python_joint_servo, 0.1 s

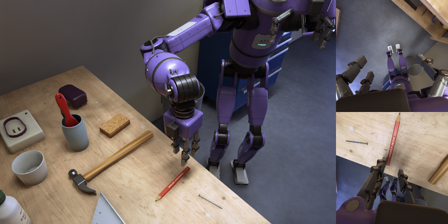R joints 73 67 -30 82 75 -101 61, 645 -345 89, 3 3 -100, -58 -81 -4, 40. L joints 142 57 -72 110 -55 98 -91, 414 -11 369, 0 0 -100, 0 -100 0, 128. Torso joints 438. Camera 1200 -358 739, -75 -5 -66, -7 100 0
right.servo_j([1.277, 1.172, -0.516, 1.439, 1.314, -1.766, 1.057])
right.gripper.move(0.040)
left.servo_j([2.487, 1.000, -1.257, 1.925, -0.958, 1.713, -1.592])
left.gripper.move(0.128)
torso.move(0.438)

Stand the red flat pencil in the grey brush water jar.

right.servo_j([1.330, 1.099, -0.574, 1.338, 1.257, -1.774, 1.048])
left.servo_j([2.486, 1.000, -1.257, 1.925, -0.957, 1.711, -1.593])
